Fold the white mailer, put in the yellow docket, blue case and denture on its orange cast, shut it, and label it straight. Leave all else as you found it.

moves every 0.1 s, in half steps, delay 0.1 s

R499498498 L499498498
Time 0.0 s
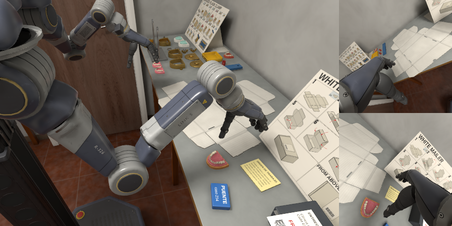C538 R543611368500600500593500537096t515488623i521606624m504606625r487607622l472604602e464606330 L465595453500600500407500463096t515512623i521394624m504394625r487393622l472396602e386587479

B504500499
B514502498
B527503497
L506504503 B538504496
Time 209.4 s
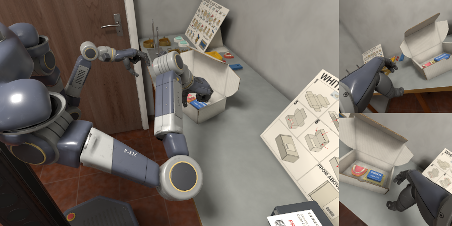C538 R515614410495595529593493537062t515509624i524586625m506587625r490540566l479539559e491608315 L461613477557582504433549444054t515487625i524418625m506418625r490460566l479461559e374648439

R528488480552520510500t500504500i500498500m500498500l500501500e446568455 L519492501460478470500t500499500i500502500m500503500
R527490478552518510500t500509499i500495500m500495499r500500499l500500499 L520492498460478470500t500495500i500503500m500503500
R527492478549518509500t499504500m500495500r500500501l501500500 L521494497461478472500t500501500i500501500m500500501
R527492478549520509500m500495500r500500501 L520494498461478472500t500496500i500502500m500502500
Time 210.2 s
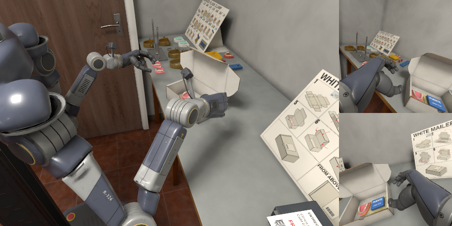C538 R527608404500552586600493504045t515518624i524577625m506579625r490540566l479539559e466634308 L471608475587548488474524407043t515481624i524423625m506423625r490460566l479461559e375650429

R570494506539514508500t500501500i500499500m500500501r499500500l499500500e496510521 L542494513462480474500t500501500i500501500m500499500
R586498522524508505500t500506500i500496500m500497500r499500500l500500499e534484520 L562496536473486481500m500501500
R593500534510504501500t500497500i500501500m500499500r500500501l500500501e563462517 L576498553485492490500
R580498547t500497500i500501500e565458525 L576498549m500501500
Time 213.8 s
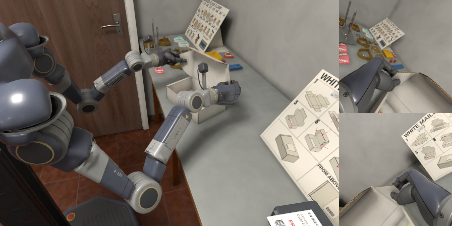C538 R547607427531526591595500468000t515538623i524551625m506552624r490540560l479540555e467637336 L509607484596526493492500400000t515461624i524449626m506448624r490460562l479461557e395641452

R475500505502516499500 L493500479500484500500r500500497
R478500506502514499500m499493496r500501498l500501498 L494500478500484500500
R479500507500512500500 L496500477500488500500r500499497l500500498
R479500507500510500500 L497500479502490499500
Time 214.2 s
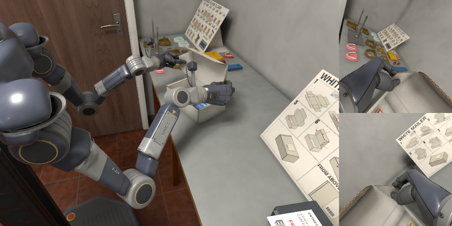C538 R544607427541526587591500458000t516538623i524551625m506551624r490540558l479540553e464639339 L508607482596526503504500400000t515461624i523449626m506448624r491460559l479460554e397642450

R479500507500506500500r499501499l500501499 L497500479502494499500
R479500507500504500500 L499500478500496500500r499499499l500499499
R478502510500504500500 L499502475500496500500
R477502513500502500500i497492497r500502499 L501502474500496500500
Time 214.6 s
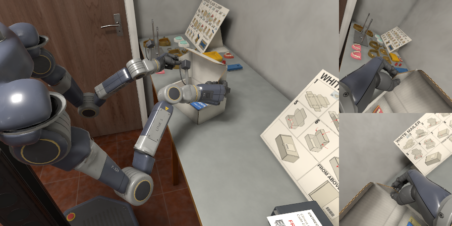C538 R540607428547526585588500452000t516538623i524551625m506551624r490541557l478542551e462639341 L507607478596526509510500400000t515461624i523448626m506448624r490459557l479460552e398642447

R477504513 L503502473r500499499l500499499
R478504515 L502504476
R476510511e498502497 L498508476
R473514506 L494514473
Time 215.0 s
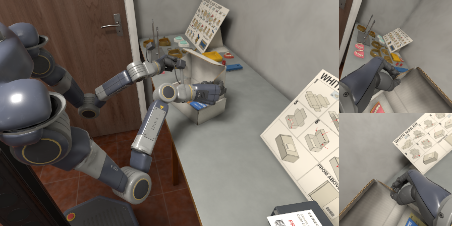C538 R537608429549525583586500449000t516538623i523553626m506553625r490543556l478542551e460640342 L506608475596525513513500401000t515461624i524447627m506447624r490458556l478458551e398643446

R473520502t500516494 L490518474
R475522501 L491522475t501482493m499508495r500499500
R477524500 L490524478
R479526500 L490526478
